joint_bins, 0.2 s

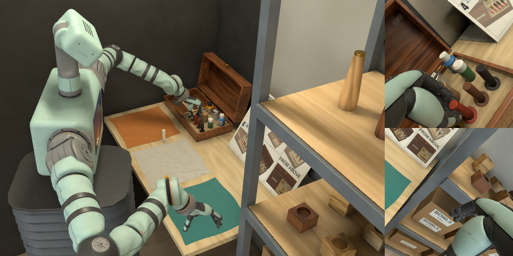R joints 34 81 -44 135 64 -73 81, 400 -259 202, 0 0 -100, 99 17 0, 81, tips 13 -10 103, 18 89 104, 3 90 105. L joints 9 79 -33 90 60 -31 49, 436 514 72, 4 -4 -100, -98 -20 -3, 2, tips 12 -29 104, 18 -49 105, 4 -38 103. Torso joints 297. Base. Camera 313 -1149 1218, 5 81 -59, 100 -6 0

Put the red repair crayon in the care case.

128 128 128 128 128 128 128 255 128 128 128 128 128 128 128 128 128 128 128 128 128 128 128 128 12 127 133 130 128 123 130 128 126 128 128 128 128 128
